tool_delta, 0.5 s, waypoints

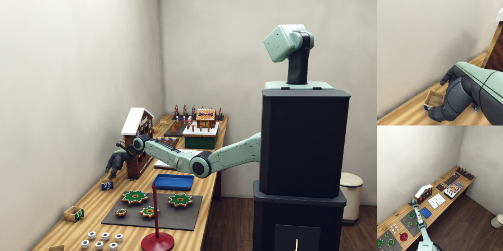R -419 680 1534, -53 82 -23, -41 0 91, 47, tips 19 11 149, 20 101 150, 8 52 90, -13 48 80. Base. Camera 1611, -1 28 96, 100 2 0

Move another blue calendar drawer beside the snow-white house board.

R476501539499500501501t500500500i500500500m500500500r500500500 B500500500
